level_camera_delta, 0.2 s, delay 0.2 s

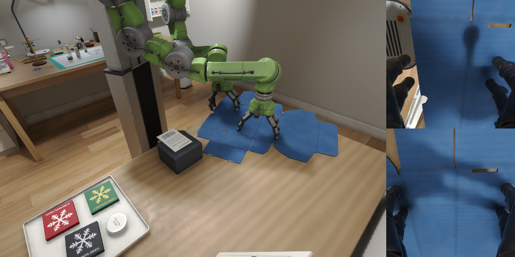R 238 540 700, 0 100 -1, -89 1 45, 126, tips 19 -74 146, 18 75 146, -18 76 146, -18 -74 147. L 124 541 902, 14 99 -7, 88 -16 -45, 110, tips 18 64 147, 18 -62 148, -18 -62 148, -18 62 147. Base. Camera 554, -3 59 81, 100 6 0

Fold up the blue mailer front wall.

R497511501500500501500t500499500i500498501m500497502r500499500 L519490491500500500501t500500499i500496498m500496498r500503499 B500500500
